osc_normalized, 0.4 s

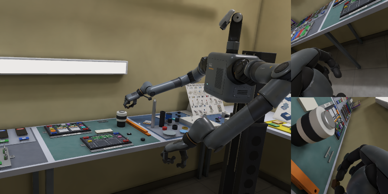R 522 -566 106, 27 -37 -89, 93 35 13, 2, tips 17 32 107, 25 56 109, 6 45 63, -14 42 56. L 438 339 100, 1 0 -100, -84 55 -1, 16, tips 17 -24 108, 26 -69 109, 6 -44 75, -13 -40 66. Base. Camera 766 1241 588, -20 -96 -21, -98 19 8

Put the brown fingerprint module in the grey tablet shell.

[0.178, 0.485, 0.243, 0.047, 0.015, -0.059, 1.00, 0.000, 0.000, 0.000, 0.000, 0.000, 0.000, 0.000, 0.000, 0.000, 0.000, 0.000, 0.000, 0.000, 0.000, 0.000, 0.000, 0.000, 0.000, 0.66, 0.000, 0.000, 0.000, 0.000, 0.000, 0.000, 0.000, 0.000, 0.000, 0.000, 0.000, 0.000, 0.000, 0.000, 0.000]
